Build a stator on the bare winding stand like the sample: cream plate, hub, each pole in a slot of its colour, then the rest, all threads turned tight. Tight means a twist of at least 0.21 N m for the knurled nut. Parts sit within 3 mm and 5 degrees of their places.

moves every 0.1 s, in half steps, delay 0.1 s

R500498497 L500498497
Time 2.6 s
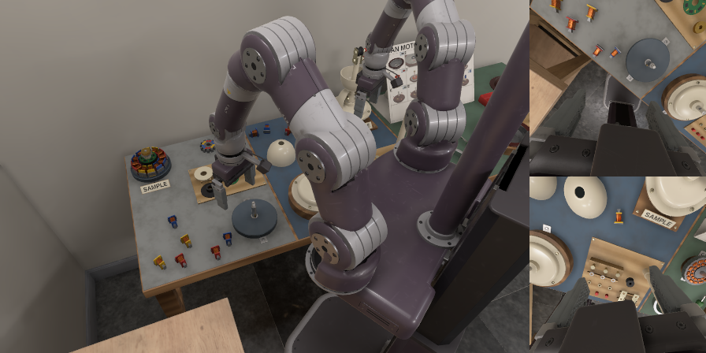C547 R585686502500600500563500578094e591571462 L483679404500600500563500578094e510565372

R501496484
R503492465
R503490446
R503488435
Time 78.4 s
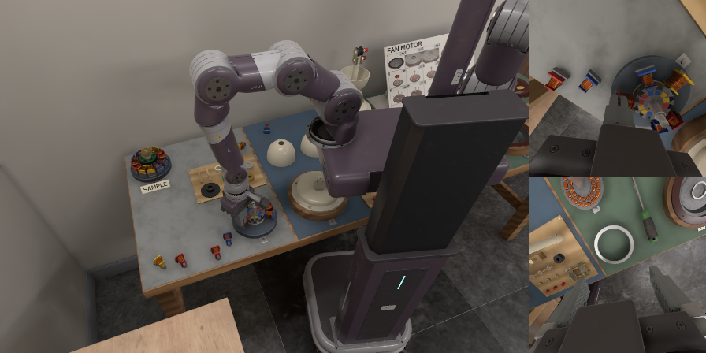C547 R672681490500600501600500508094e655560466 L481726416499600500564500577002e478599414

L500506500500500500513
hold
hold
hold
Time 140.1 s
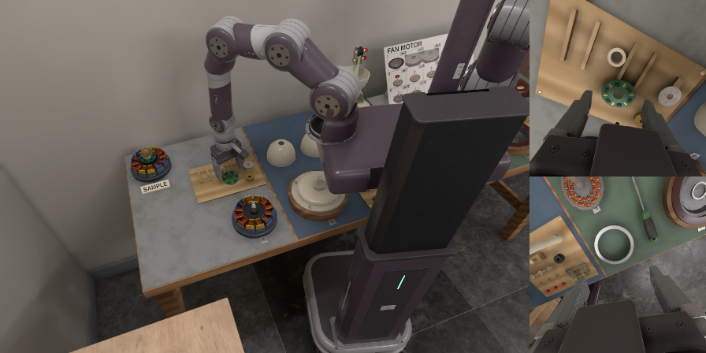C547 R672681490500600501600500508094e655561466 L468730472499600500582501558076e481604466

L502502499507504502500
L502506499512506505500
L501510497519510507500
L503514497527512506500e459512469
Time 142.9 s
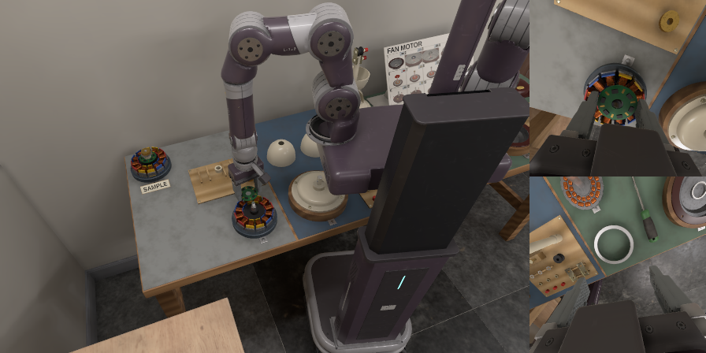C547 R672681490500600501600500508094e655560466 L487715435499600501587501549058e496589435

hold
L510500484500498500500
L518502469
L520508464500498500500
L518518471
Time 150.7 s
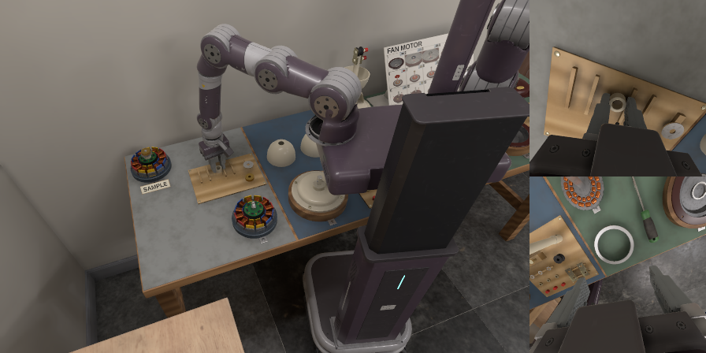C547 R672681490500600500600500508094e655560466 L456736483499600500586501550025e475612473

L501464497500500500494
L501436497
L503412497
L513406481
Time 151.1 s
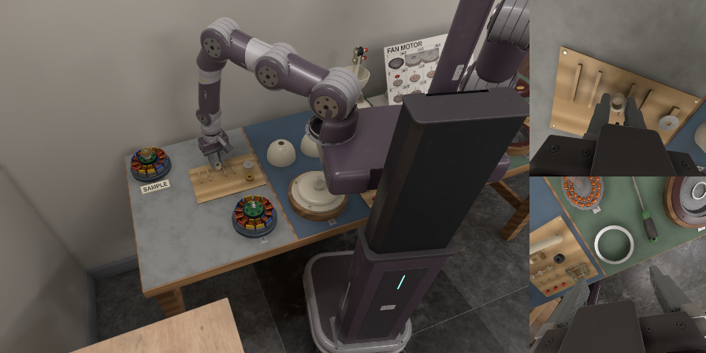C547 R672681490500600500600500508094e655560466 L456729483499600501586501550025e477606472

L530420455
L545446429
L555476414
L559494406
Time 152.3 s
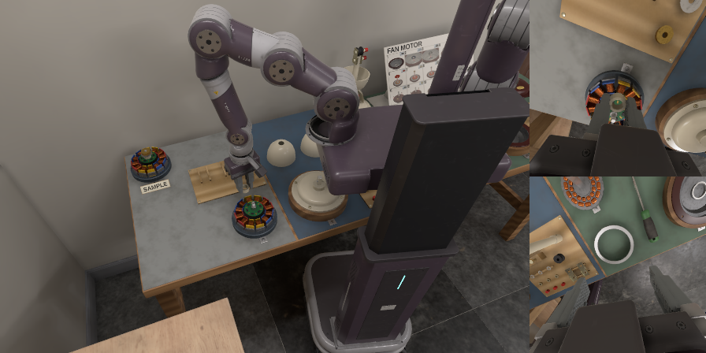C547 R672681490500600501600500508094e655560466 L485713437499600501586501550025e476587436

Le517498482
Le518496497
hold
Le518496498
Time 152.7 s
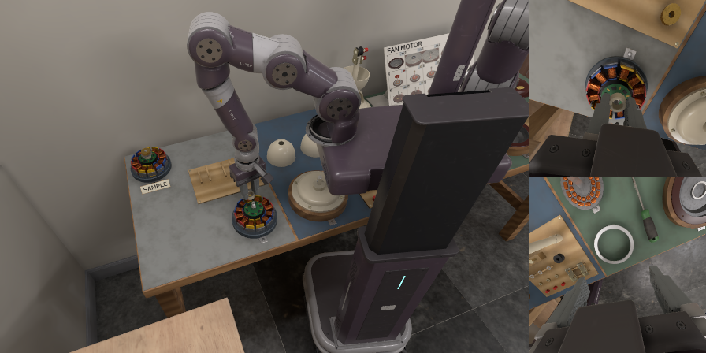C547 R672681490500600501600500508094e655560466 L488713432499600500586501550025e476587431

L502498499
L503498497
L512500484
L518506471
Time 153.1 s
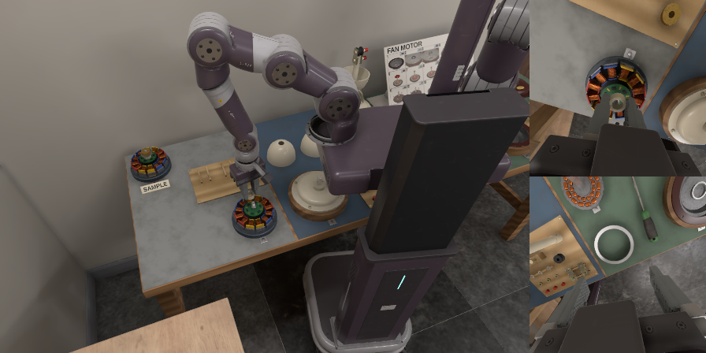C547 R672681490500600501600500508094e655560466 L488713432499600500586501550025e476587431

L514520477
L505532490
L502532499
L501524502
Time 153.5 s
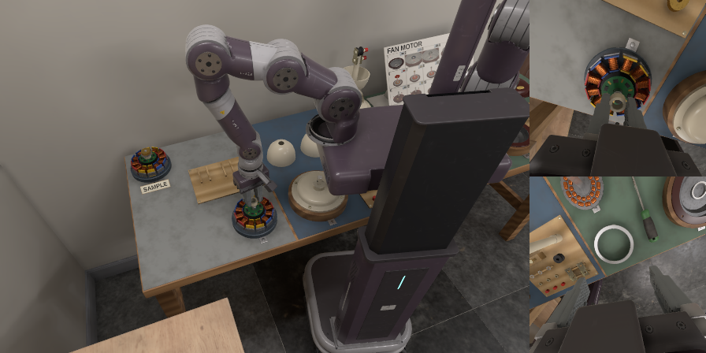C547 R672681490500600501600500508094e655560466 L490717427499600500586501550025e474592425

L501520502
L502518499
L502510499
hold
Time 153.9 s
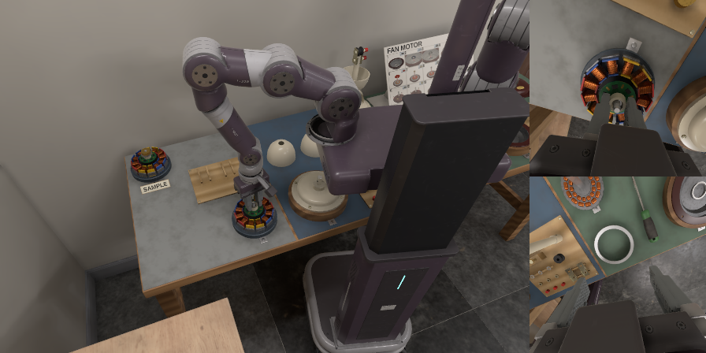C547 R672681490500600501600500508094e655560466 L490722427499600500586501550025e472598425

hold
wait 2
L503500501500500500513
hold
L500498500
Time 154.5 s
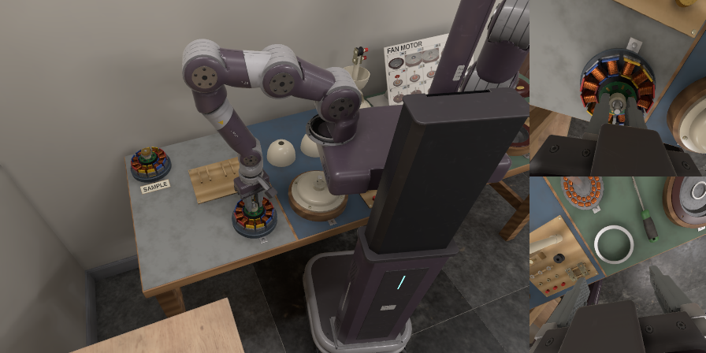C547 R672681490500600501600500508094e655560466 L490723427499600500586501550037e472599425

L500498500
L500486500
L502464499
Re501500502 L498456521500504500500e523450528
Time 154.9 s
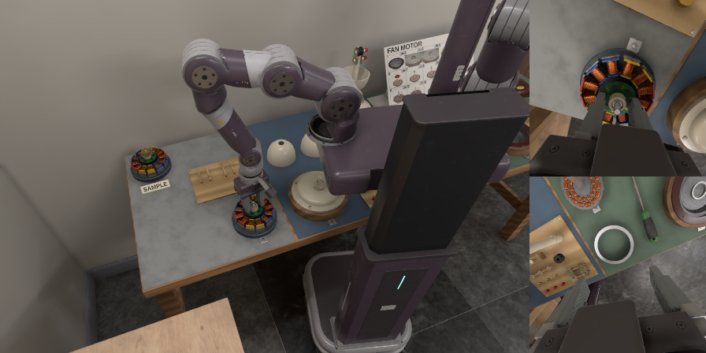C547 R672681490500600501600500508094e655560466 L490722428499600500586501550038e472598425

L495468558500512500500
L492482588500518500516
L488492604500522500500
L486498611502524499500
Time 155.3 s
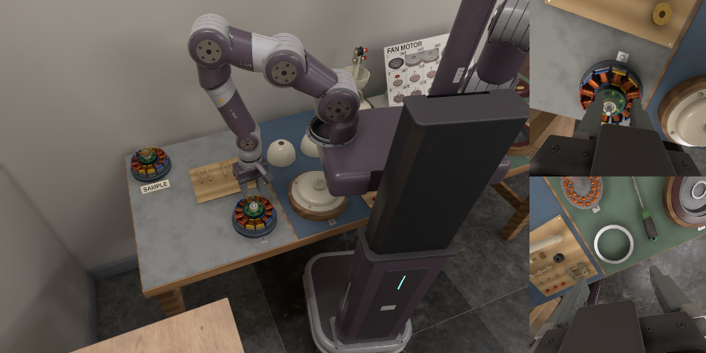C547 R672681490500600501600500508094e655560466 L489715438499600500590501544053e475590439

L487500613502524499500
L488498610502522499500
L490498608502522499500
L490504608502524499500
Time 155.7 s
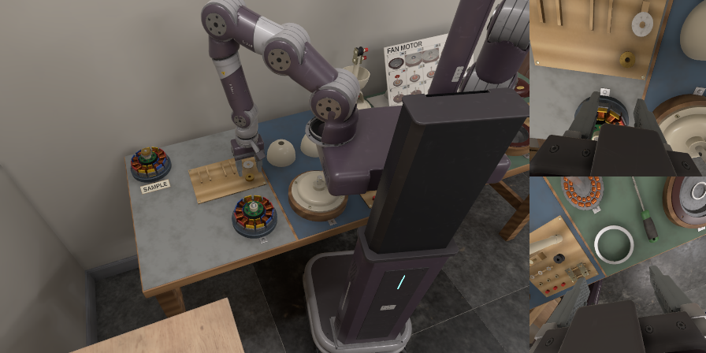C547 R672681490500600501600500508094e655560466 L486715461499600500596501528054e482588464

L487512607502524499500
L488530590502520499500
L491556566503514501500
L495570537503508501500
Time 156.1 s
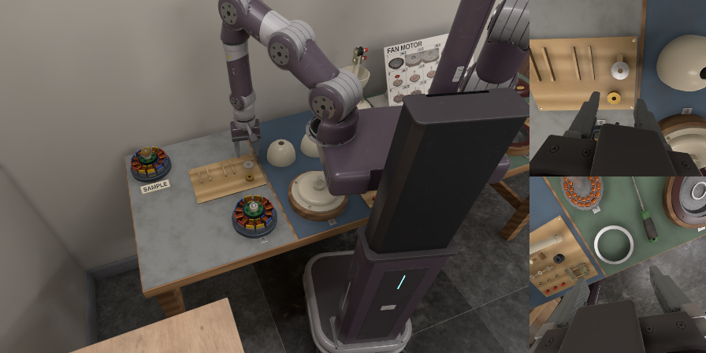C547 R672681490500600501600500508094e655560466 L484718483500600500599500513054e489591479

L498562513
L501542502
L501518497
hold
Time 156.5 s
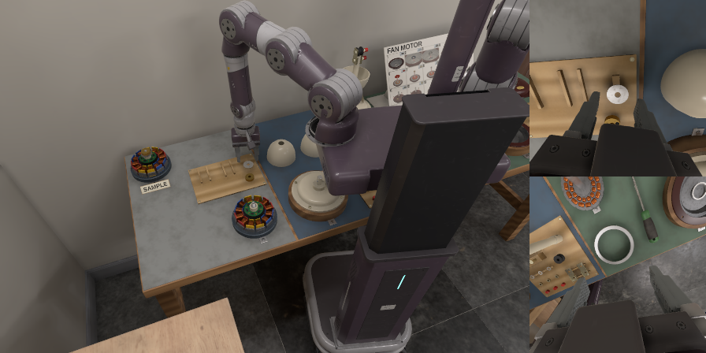C547 R672681490500600500600500508094e655560466 L483730488500600501600500509054e487603485

hold
hold
L500512500
L499524498
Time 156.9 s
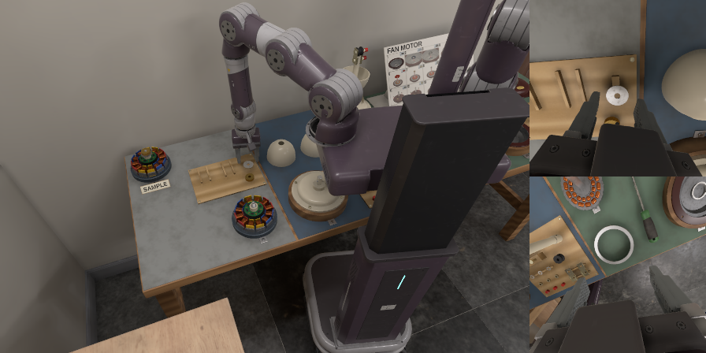C547 R672681490500600500600500508094e655560466 L484731488499600501600501509054e487604485

L499526498
L501522497
L502514499
L502506499
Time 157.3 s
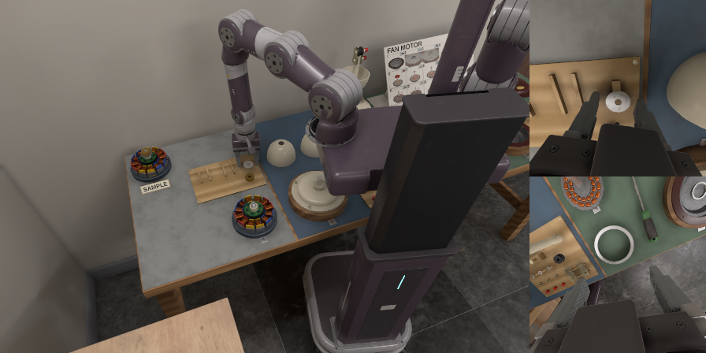C547 R672681490500600500600500508094e655560466 L483736488499600501600500509054e486609485

hold
hold
L501498497500500500479
hold
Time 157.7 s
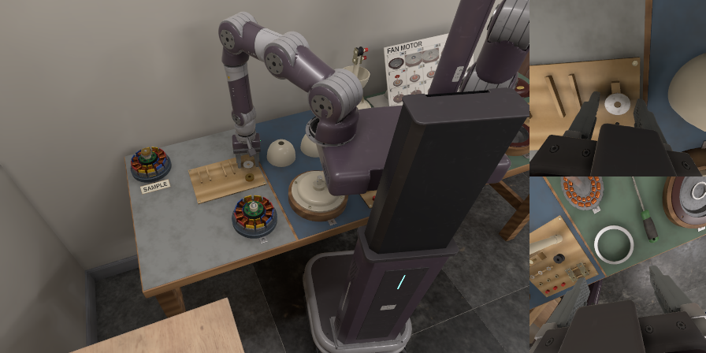C547 R672681490500600500600500508094e655560466 L483737488499600501600501509054e486610486

hold
L500498500500500500495
L502494499
L501474497
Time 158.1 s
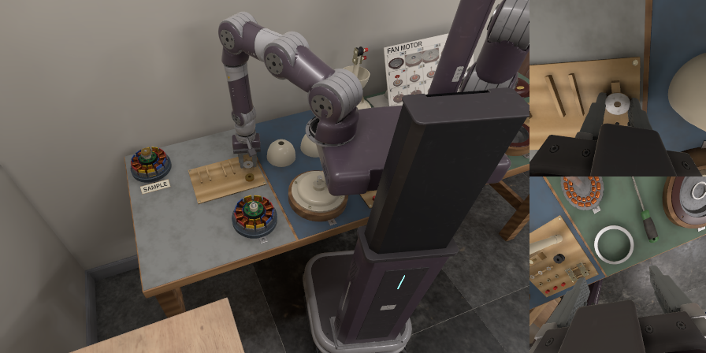C547 R672681490500600500600500508094e655560466 L483737488499600501600500509036e486610485

L501448497
L502418493
L503402482
L507420448
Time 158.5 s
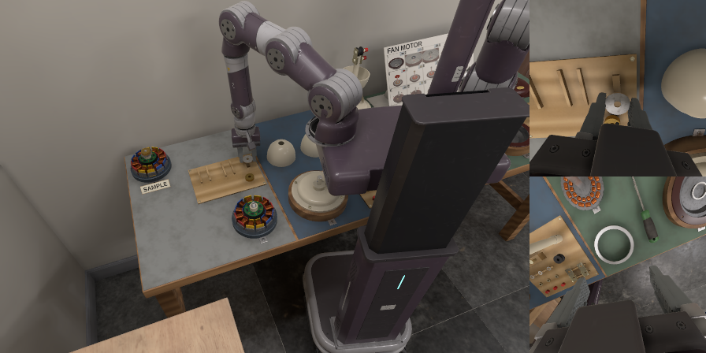C547 R672681490500600500600500508094e655560466 L483727488499600501600501509036e488600484

L512448412
L515476393
L513492387
L514500383
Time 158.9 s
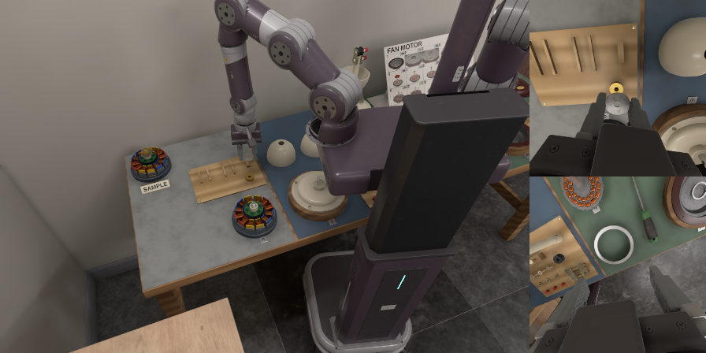C547 R672681490500600500600500508094e655560466 L485715472499600502600501509036e486588471

L516500382
L516500384
L516500390
L514502410
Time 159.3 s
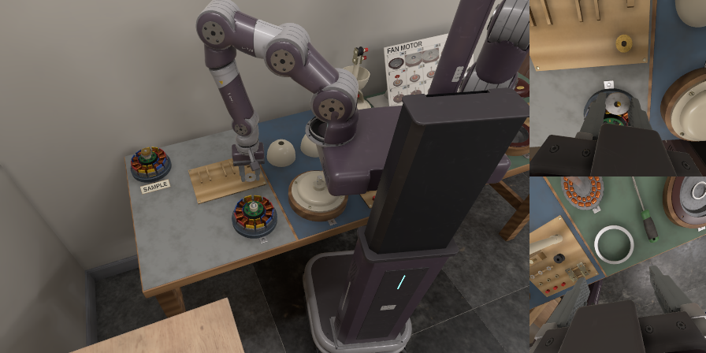C547 R672681490500600500600500508094e655560466 L488715448499600502600500509036e478589449

L509500436
L506500467
hold
hold
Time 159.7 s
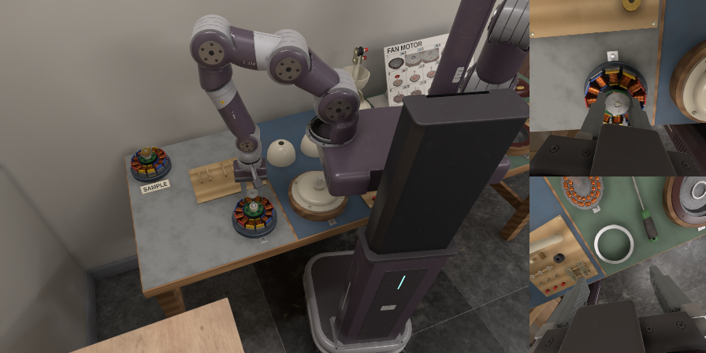C547 R672681490500600501600500508094e655560466 L490715434499600501600501509036e477590433

hold
hold
hold
L504498478
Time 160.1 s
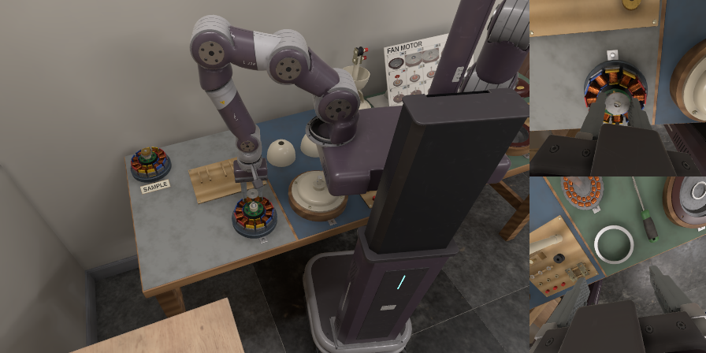C547 R672681490500600501600500508094e655560466 L490715434499600500600501509036e477590433

L505500461
L504508465
L502514480498500501500
L502514493
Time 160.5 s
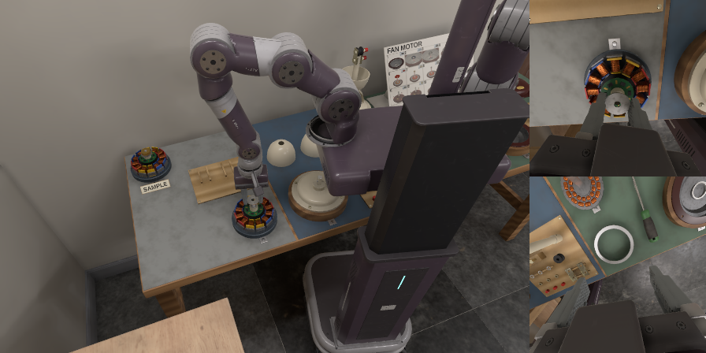C547 R672681490500600501600500508094e655560466 L490717428499600501600501509036e477591426

L500510500
L501506502
hold
hold
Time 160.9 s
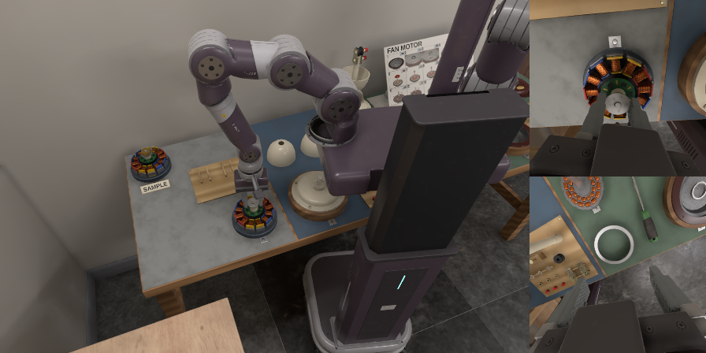C547 R672681490500600501600500508094e655560466 L490719427499600500600501509036e476593425

hold
L503506501
L503512501
L500514500
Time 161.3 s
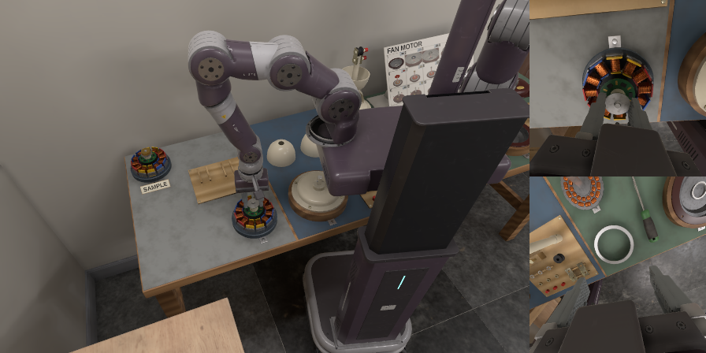C547 R672681490500600501600500508094e655560466 L491720427499600500600501509036e475594425

L500512500
L502508499
hold
hold
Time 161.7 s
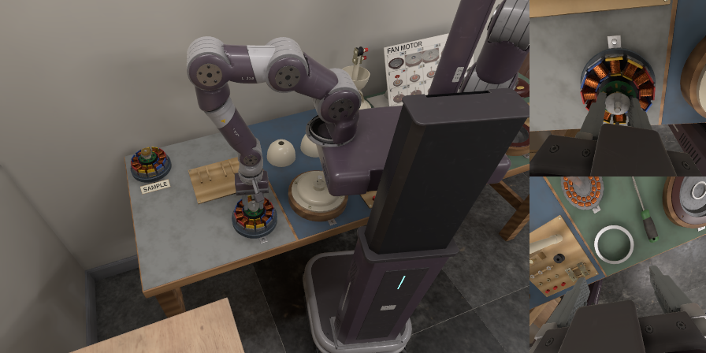C547 R672681490500600501600500508094e655560466 L490722427499600500600501509036e474597425

hold
L501500502500500500514
hold
L500500500
hold
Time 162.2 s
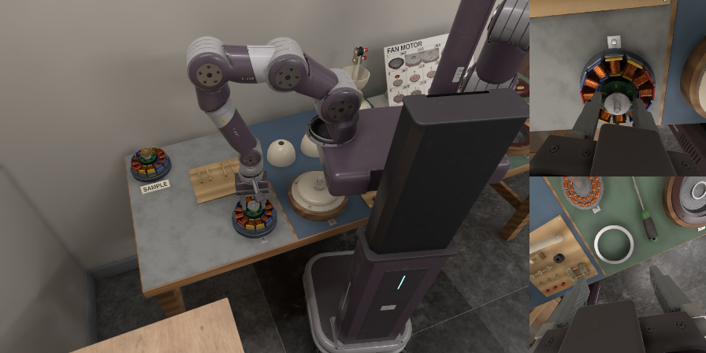C547 R672681490500600501600500508094e655560466 L490722427499600500600501509050e474597425

L500486500
L502462499
L501456510500480500500
L498470528500442500500
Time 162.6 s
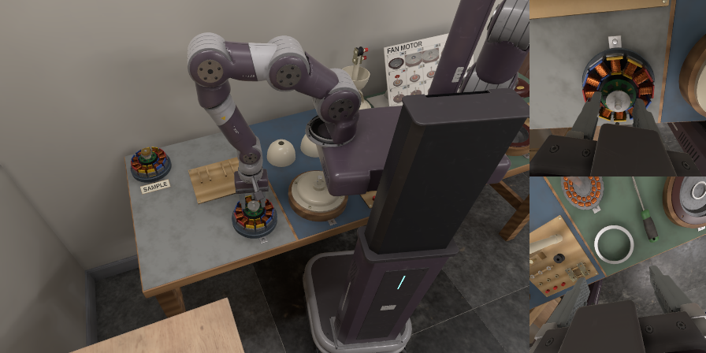C547 R672681490500600501600500508094e655560466 L490719427499600500600501509050e476593425

L497486543500414500497
L496496547500402500500
L496500547502400499500
L496500547502400499500
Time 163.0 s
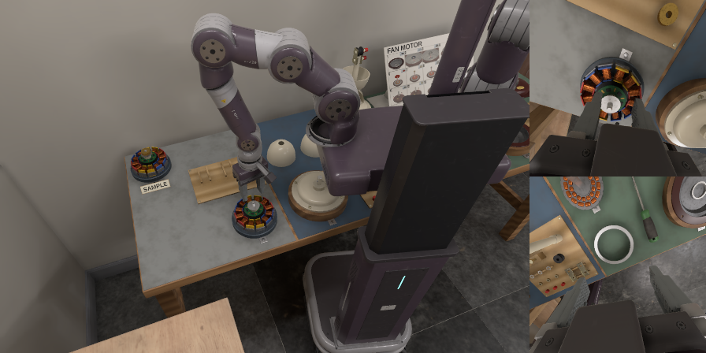C547 R672681490500600501600500508094e655560466 L490715435499600499581501559047e477589435

L496498547502400499500
L495498545502400499500
L493498546503400501500
L496500547501398502500
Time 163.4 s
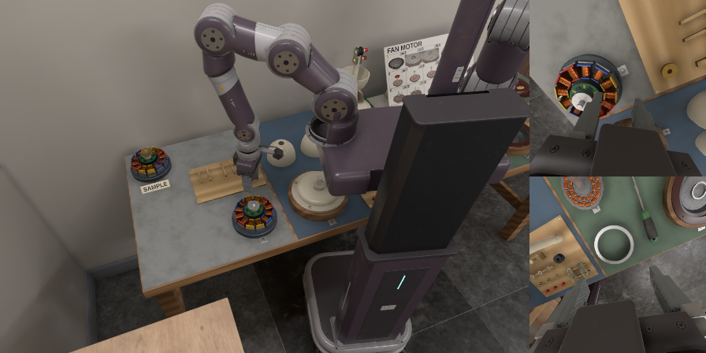C547 R672681490500600501600500508094e655560466 L488715445499600500521500598047e478589447

L496500547500398500500
L493498546502400499500
L495498545502400499500
L495500545503398501500
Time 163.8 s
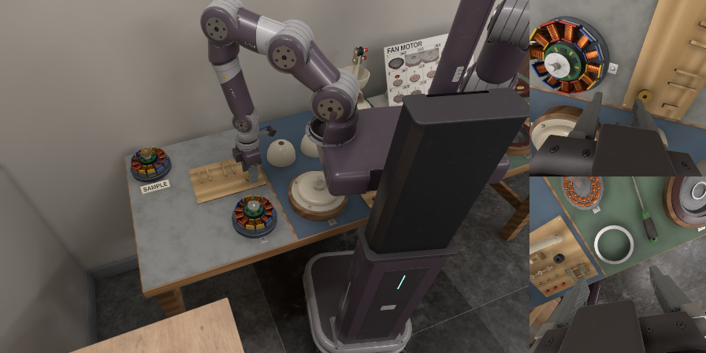C547 R672681490500600501600500508094e655560466 L487715455499600500450500586047e481588457

L495504545503398501500
L493510546502400499500
L495528544500404500500
L494550542500412500500
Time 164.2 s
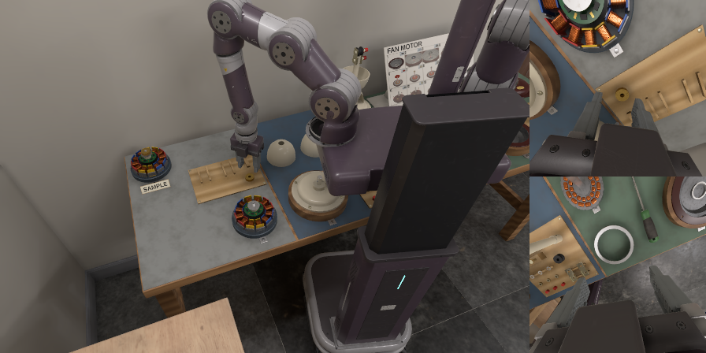C547 R672681490500600501600500508094e655560466 L486716465499600500405499530047e484589466

L497560530502434499500
L500556515503466501500
L501540502501488502500
L501518497
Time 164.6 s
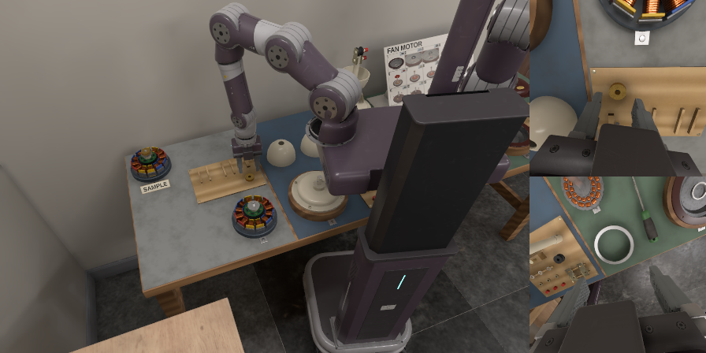C547 R672681490500600500600500508094e655560466 L485728472500600500401500483047e483601473

hold
hold
L499512498
L499528498
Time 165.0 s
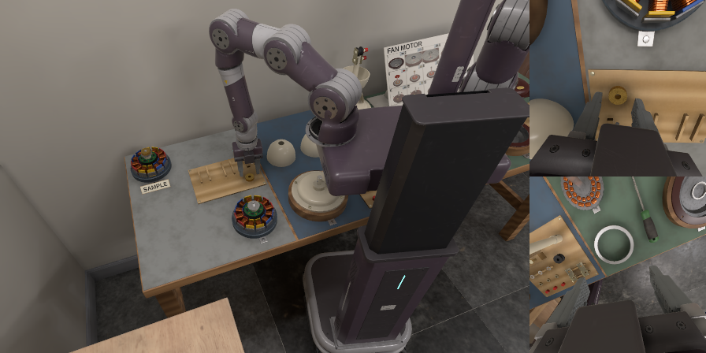C547 R672681490500600501600500508094e655560466 L485730472499600500402499482047e482603474

L500532500
L502528499
L502516499
L501506497502500499478
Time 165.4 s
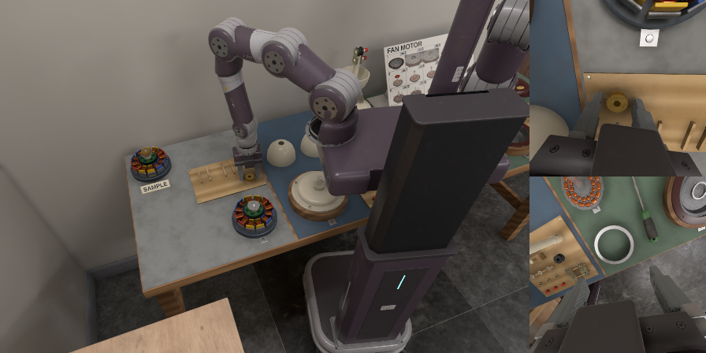C547 R672681490500600500600500508094e655560466 L485736472499600500402499482047e481610475

hold
hold
L502500499
L502496499500500500492
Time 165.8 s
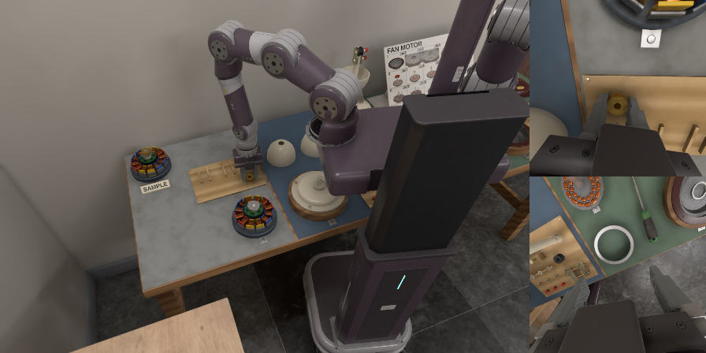C547 R672681490500600500600500508094e655560466 L485737472500600501402500482031e480610474

L502478499
L502452499
L499424498
L503406491500494500500
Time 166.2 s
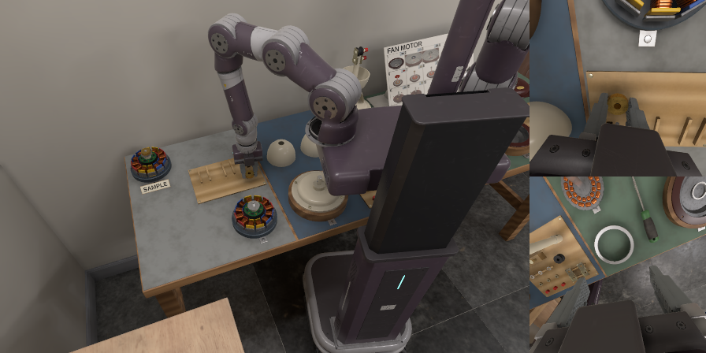C547 R672681490500600500600500508094e655560466 L485731472500600501402500482030e481606474

L510410465498474501500
L516430436498450501500
L521462412500430500500
L525486398499420498500
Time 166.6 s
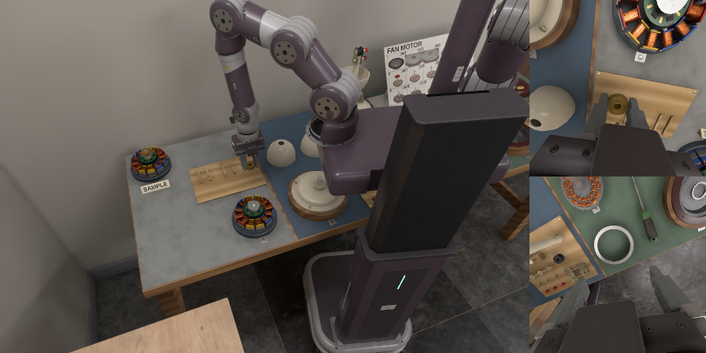C547 R672681490500600500600500508094e655560466 L487714463499600501409499459030e485588465

L527498393499414498500
L527502393498414501500
L527502397498418501500
L525500406498424501500
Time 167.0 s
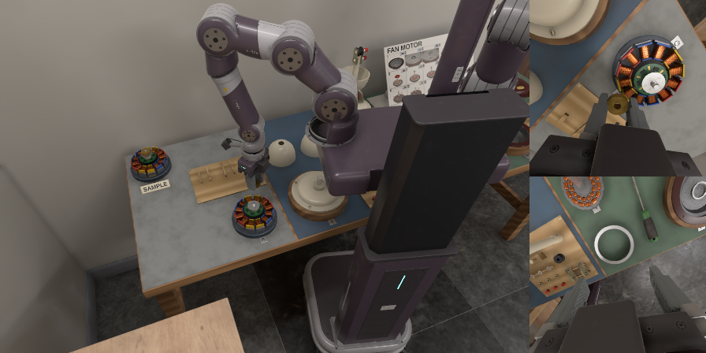C547 R672681490500600500600500508094e655560466 L492714441499600501449500414030e480588444

L521498426497440499500
L514500450497460499500
L507500475497480499500
L502500493498492501500
